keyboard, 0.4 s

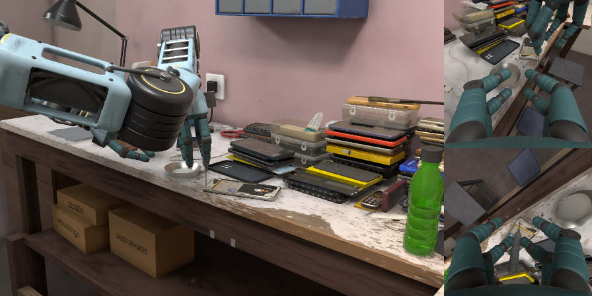R -48 281 935, 14 99 -6, -20 9 98, 44, tips 19 -30 131, 19 30 131, -19 10 129, -19 -14 131. L -157 293 1024, 89 42 -16, -17 0 -98, 20, tips 19 18 131, 19 -18 131, -19 -18 131, -19 18 131. Camera 1070, 0 27 96, 100 -1 0

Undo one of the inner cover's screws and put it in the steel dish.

R> s4 k1 q9 L> x1
